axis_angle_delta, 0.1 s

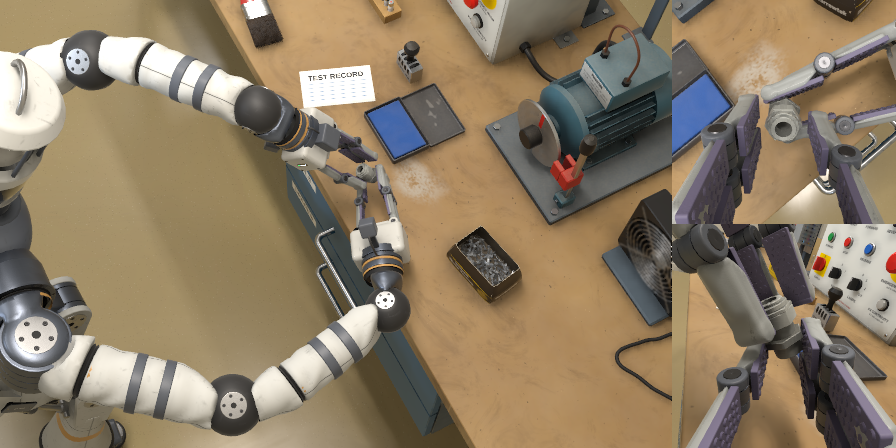R 635 -172 76, 39 91 -11, 89 -34 30, 23. L 617 -152 108, 58 -30 -76, -61 -77 -16, 35. Camera 194 -847 1601, 21 38 -90, 89 -46 1

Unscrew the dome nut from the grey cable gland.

right gripper: 0.0
left position: 0.0 0.0 0.0; rotation: 0.59 -0.31 -0.75 28.6
